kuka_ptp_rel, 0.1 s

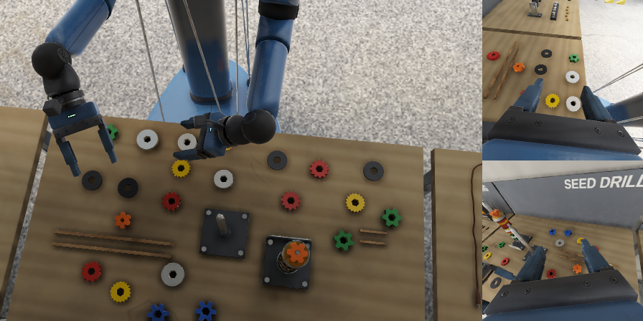R joints 12 -25 140 33 -60 146, 446 -186 299, 84 31 -45, 34 -94 0, 70. L joints -10 -10 110 53 -93 94, 350 -15 169, -10 -80 -60, -98 18 -8, 74. Torso joints 783. Base. Camera 733 128 1220, -30 0 -95, 2 100 -1

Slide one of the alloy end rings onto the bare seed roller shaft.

L: PTP_REL {A1 -1.97, A2 1.58, A3 -2.41, A4 -0.09, A5 -1.08, A6 -1.99}
